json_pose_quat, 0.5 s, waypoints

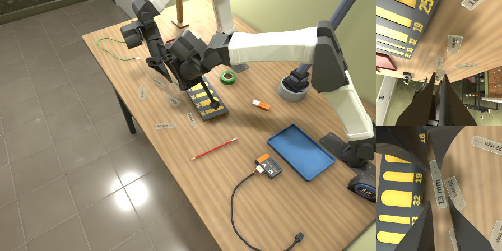R 374 -239 85, -4 50 -87, 100 8 0, 25. L 372 -180 86, 6 -69 -72, 100 9 0, 12. Camera 667 329 651, -31 -51 -80, -84 54 -2
{"right": {"position": [0.374, -0.239, 0.085], "rotation": [0.189, -0.656, -0.709, -0.175], "gripper": 0.025}, "left": {"position": [0.372, -0.180, 0.086], "rotation": [0.277, 0.626, 0.683, -0.254], "gripper": 0.012}}

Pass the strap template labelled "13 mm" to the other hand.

{"right": {"position": [0.374, -0.237, 0.084], "rotation": [0.193, -0.655, -0.710, -0.173]}, "left": {"gripper": 0.011}}
